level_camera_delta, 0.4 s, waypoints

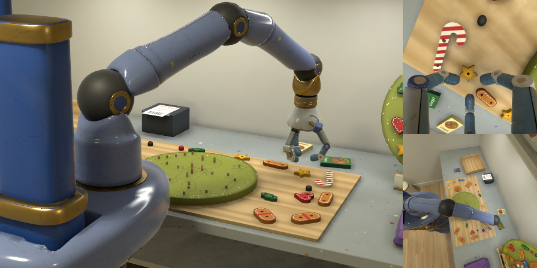R 280 597 1670, 0 100 -1, -96 1 29, 40, tips 0 -28 133, 24 14 133, -24 14 133. Base. Camera 650, 0 30 95, 100 -2 0

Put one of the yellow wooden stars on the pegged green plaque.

R503545505500499500501t500500500i500500500m500500500 B500500500
